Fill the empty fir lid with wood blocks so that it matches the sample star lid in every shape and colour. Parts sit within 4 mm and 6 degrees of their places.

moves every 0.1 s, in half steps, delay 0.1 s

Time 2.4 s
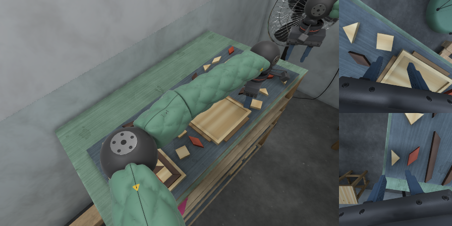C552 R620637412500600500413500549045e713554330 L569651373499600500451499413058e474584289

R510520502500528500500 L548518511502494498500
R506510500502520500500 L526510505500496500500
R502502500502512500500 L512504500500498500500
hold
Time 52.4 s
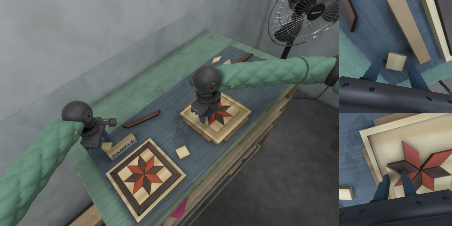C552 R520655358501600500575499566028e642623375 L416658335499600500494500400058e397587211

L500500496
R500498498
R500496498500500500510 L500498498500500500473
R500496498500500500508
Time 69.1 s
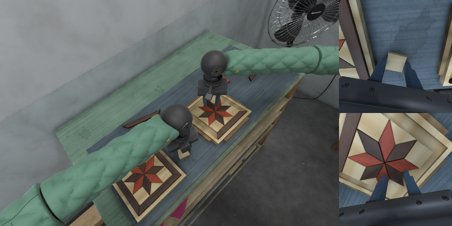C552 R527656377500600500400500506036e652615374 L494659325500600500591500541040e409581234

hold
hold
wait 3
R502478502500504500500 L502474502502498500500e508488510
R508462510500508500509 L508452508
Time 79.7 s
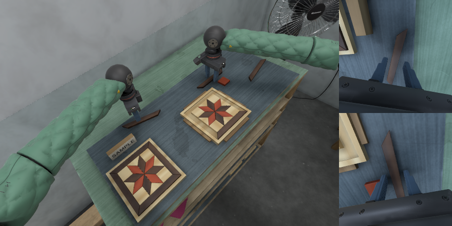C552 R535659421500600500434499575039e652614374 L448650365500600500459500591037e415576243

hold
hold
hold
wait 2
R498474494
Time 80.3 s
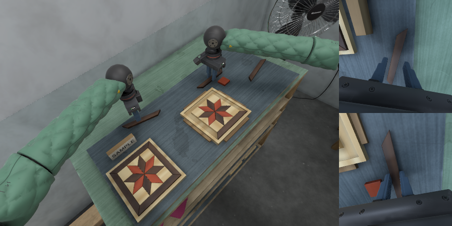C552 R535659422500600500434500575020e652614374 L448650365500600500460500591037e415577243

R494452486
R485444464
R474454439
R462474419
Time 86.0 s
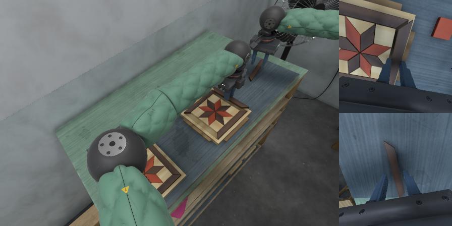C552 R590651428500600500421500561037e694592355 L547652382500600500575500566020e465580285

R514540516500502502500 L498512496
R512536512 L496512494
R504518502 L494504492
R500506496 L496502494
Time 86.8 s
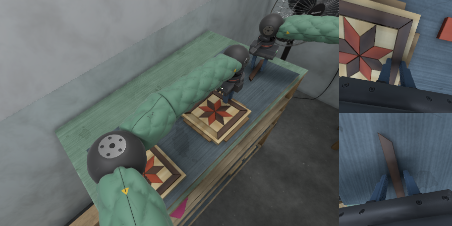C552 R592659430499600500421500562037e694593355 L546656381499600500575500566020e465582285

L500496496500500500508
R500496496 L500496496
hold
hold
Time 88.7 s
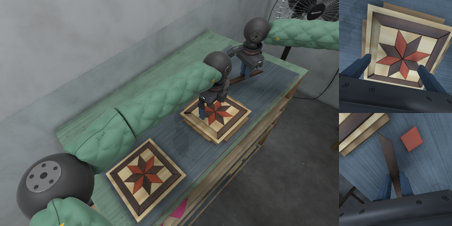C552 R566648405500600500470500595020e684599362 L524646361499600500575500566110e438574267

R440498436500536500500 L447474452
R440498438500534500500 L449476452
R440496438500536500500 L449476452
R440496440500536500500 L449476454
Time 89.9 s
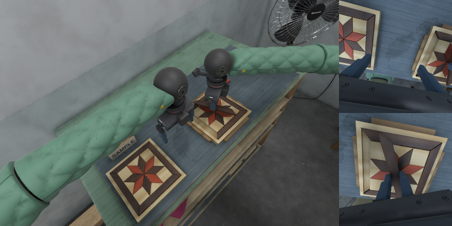C552 R526648365500600501550499586020e647616375 L490632331499600500575500566110e409566232

R450504446500536500500 L457478459
R459512455500534500500 L465482465
R473514471500528502500 L479488477
R486510484500518502500 L490492488
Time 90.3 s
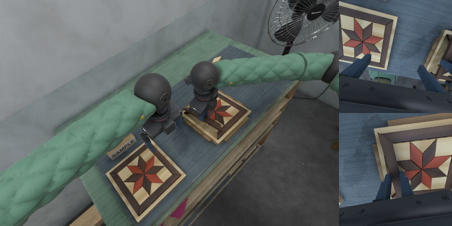C552 R516650355501600500569499572020e637621377 L481629324500600500575500566110e405565224

R496504492500510500500 Le500498500
hold
L498496498
hold
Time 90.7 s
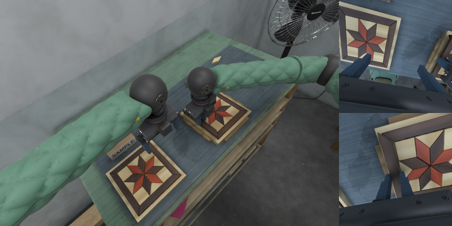C552 R514652353500600500576500565020e635622377 L480628323499600500575500566110e405564222

hold
L500498496
R500496498
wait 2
R500506498
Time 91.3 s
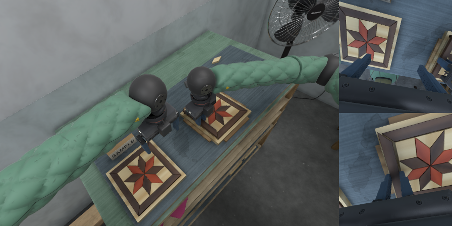C552 R514652353500600500575500566020e635622377 L480628323499600500575501566110e404564222

R500514498
R502510500
R506504502500500502500
R504502500
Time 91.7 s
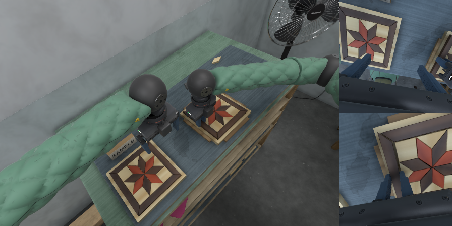C552 R515654354500600500575500566020e636623376 L480628323499600500575501566110e405564222

R502504498500500500510 L502498496
R500502498500500500508
hold
hold
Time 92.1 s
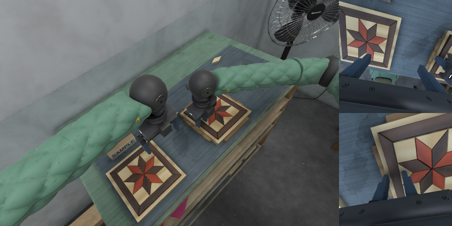C552 R515656354499600500575500566029e637623376 L480628322499600500575501566110e404564222

hold
hold
R502478502
R504460510500500500540
R511468530500500500540
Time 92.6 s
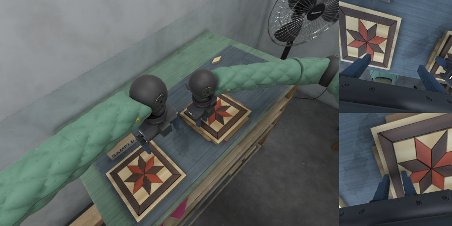C552 R515653355499600500575501566028e637622376 L480628323499600500575501566110e405564222

R520486553500500498540
R526488575500500500540
R529480587500500500540
R533470591500500500540
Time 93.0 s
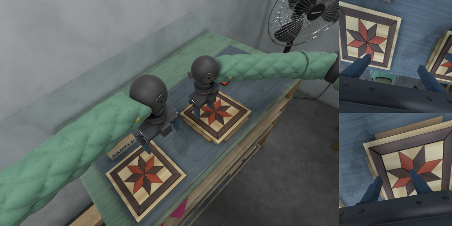C552 R519650366500600500575501566068e642619376 L480628322499600500575501566110e405564222

R531462591502500500534
R531458591502500500500
R531458593
R531462589
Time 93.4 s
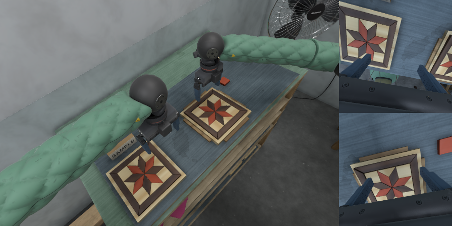C552 R527642390500600499575501566110e650612375 L480628322499600500575501566110e404564222

R531460591e500478504
R531458591
R531460589
R528464579
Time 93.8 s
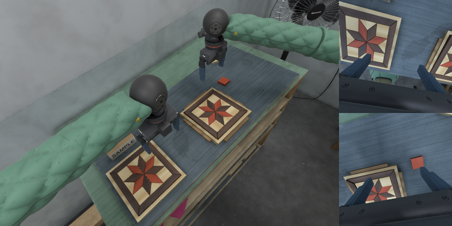C552 R534634411500600499575501566110e652607376 L480628323499600500575501566110e404564222

R522472561
R513480538
R507486520
hold
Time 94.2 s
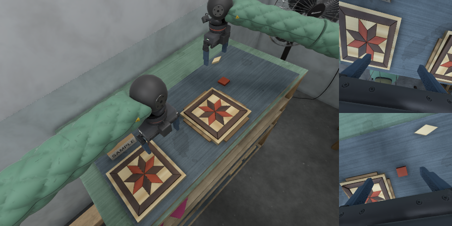C552 R538629423500600499575501566110e651606376 L480629323499600500575501566110e404564222

hold
hold
hold
L502500502
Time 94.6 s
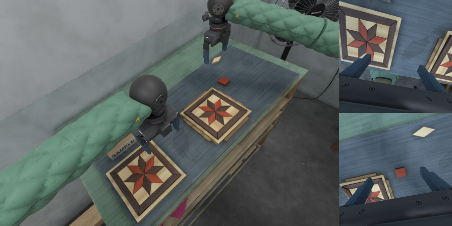C552 R538629423500600500575500566110e651606376 L480628322499600500575501566110e404564222

L506502508500500500460
L517512527500500500460
L529524547500500500460
L540534563500500500460
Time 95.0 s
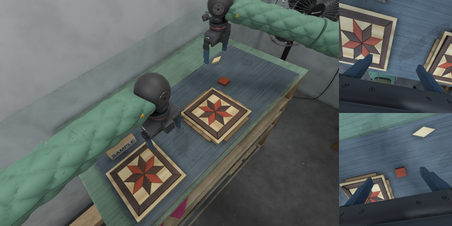C552 R538628423500600500575500566110e651606376 L483631327499600500575501566093e406565225

L548540575500500500460
L550542582502500500460
L548540579502500500460
L550540580502500500464
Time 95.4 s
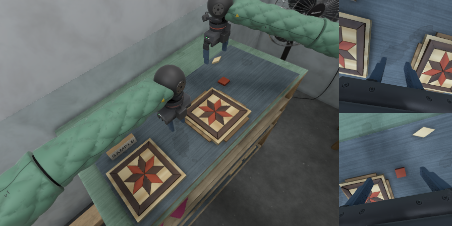C552 R538629424500600500575500566110e651606376 L494641347500600499575501566023e418572246

L548538577
L540532567
L534528555
L523516535
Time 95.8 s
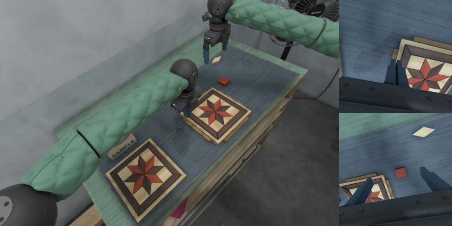C552 R538629423500600500575500566110e651606376 L502649361500600499575501566002e428577258

L512508516
L502512504
L500518498
L500516496
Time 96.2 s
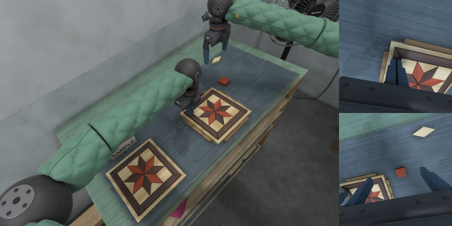C552 R538629423500600500575500566110e651606376 L505653365500600500575501566002e432580262

L502510496
L504504494
L504504492
L504502492
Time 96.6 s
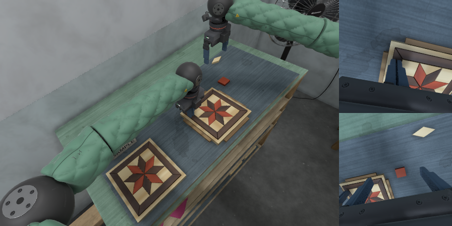C552 R538629423500600500575500566110e651606376 L505656364499600500575501566002e432581262

L504500494
L504500494
hold
hold
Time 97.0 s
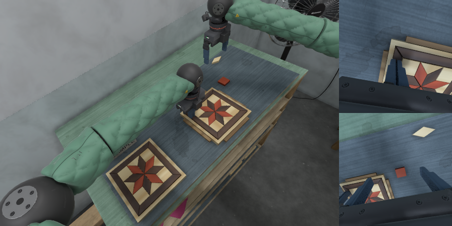C552 R538629423500600500575500566110e651606376 L506656364499600500575500566002e432581262

L498476494
L494452490500500500540
L481440479500500500540e490470488
L467442465500500500540e477474475
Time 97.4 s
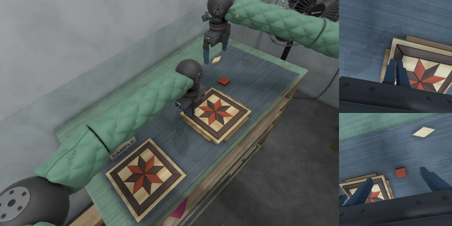C552 R538629423500600500575500566110e651606376 L504648362499600500575500566028e430576260

L455438453500500500540e467478465
L452436448500500500540e463474457
L455436453500500500540
L465436461498500500524
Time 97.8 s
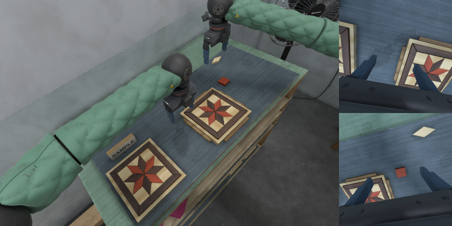C552 R538629423500600500575500566110e651605376 L495636353499600501575500566097e423571251

L479456475
L488474486
hold
L498494496
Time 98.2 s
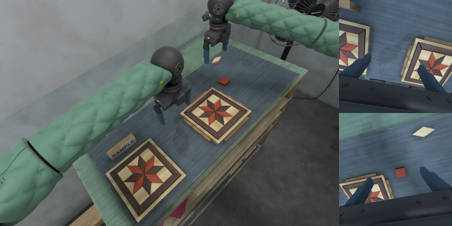C552 R538629423500600500575500566110e651606376 L491629348499600500575501566110e418565245

hold
hold
hold
hold
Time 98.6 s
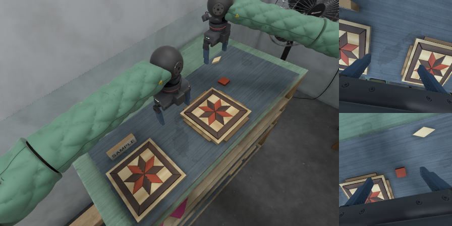C552 R538629423500600500575500566110e651606376 L491628348499600500575501566110e418565245

hold
L500498498
hold
hold
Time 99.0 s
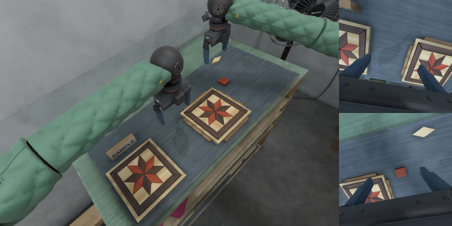C552 R538629423500600500575500566110e651606376 L491629348499600500575501566110e418565245

hold
hold
hold
hold
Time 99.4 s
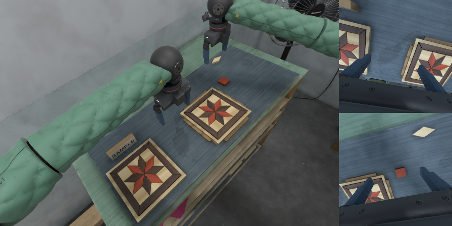C552 R538629423500600500575500566110e651606376 L491629348499600500575501566110e418565245

done
